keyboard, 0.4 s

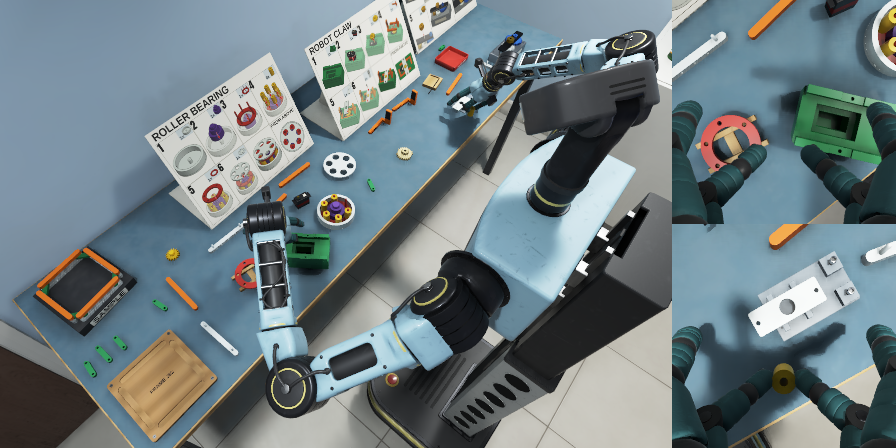R 434 973 1097, -15 91 40, 94 0 34, 112, tips 19 -66 131, 19 66 131, -19 15 130, -19 -15 130. L -147 899 552, -7 91 40, 99 0 17, 112, tips 19 66 131, 19 -66 131, -19 -21 131, -19 21 131. Base. Camera 1030, 0 84 54, 100 0 0

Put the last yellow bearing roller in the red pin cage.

R> a70 r36 s44 q16
